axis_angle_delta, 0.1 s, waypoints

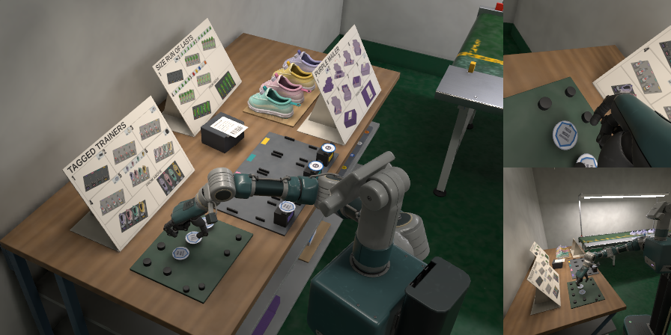R 611 25 897, 1 -1 -100, 75 66 0, 35, tips 15 12 111, 15 81 112, 6 43 74, -10 40 66, -21 39 59. Base. Camera -296 718 2115, 52 -55 -65, -72 -69 0

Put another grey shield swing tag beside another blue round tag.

position: 0.8 2.1 -3.3; rotation: 0.43 0.18 0.88 1.3; thumb: 0.0 0.1 0.0; index: 0.0 0.0 0.0; middle: 0.0 0.0 0.0; ring: 0.0 0.0 0.0; little: 0.0 0.0 0.0
base: 0.0 0.0 0.0
